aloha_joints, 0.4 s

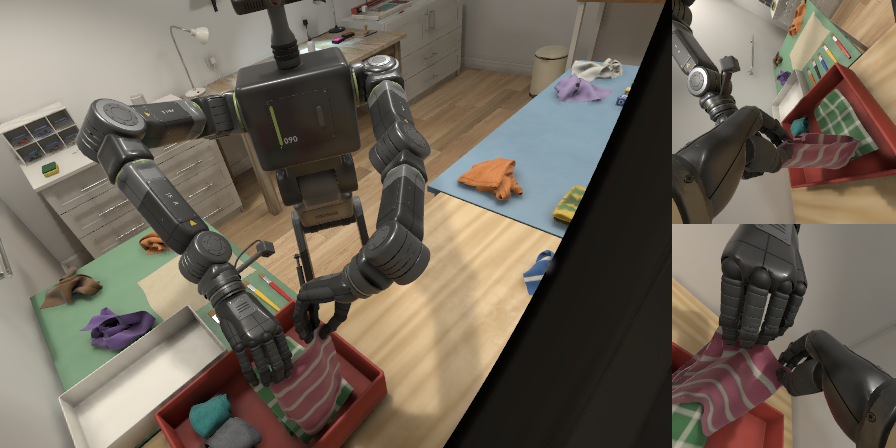R joints 117 23 -144 83 3 -10 115, 662 -120 1056, 43 7 -90, 73 57 39, 0, tips 16 46 121, 22 60 126, 4 58 125, -12 53 122, -28 55 109. L joints 83 -5 -46 19 94 -89 -120, 611 -43 1057, 31 -38 -87, 67 73 -8, 0, tips 18 -42 122, 21 -59 126, 4 -56 125, -13 -52 122, -27 -54 110. Torso joints 355. Base. Camera 1012 23 1619, -77 0 -64, 14 98 -17
[1.451, -0.082, -0.803, 0.339, 1.645, -1.555, -2.102, 0.00, 0.018, -0.042, 0.122, 0.021, -0.059, 0.126, 0.004, -0.056, 0.125, -0.013, -0.052, 0.122, -0.027, -0.054, 0.110, 2.044, 0.406, -2.518, 1.454, 0.056, -0.174, 2.001, 0.00, 0.016, 0.046, 0.121, 0.022, 0.060, 0.126, 0.004, 0.058, 0.125, -0.012, 0.053, 0.122, -0.028, 0.055, 0.109, 0.355, 0.000, 0.000, 0.000]

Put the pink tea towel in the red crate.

[1.481, -0.117, -0.815, 0.235, 1.627, -1.562, -2.192, 0.00, 0.018, -0.059, 0.115, 0.020, -0.044, 0.121, 0.004, -0.051, 0.123, -0.012, -0.049, 0.121, -0.027, -0.053, 0.109, 2.024, 0.380, -2.522, 1.457, 0.043, -0.238, 1.983, 0.00, 0.017, 0.058, 0.115, 0.020, 0.046, 0.121, 0.004, 0.052, 0.122, -0.012, 0.053, 0.122, -0.028, 0.055, 0.109, 0.355, 0.000, 0.000, 0.000]
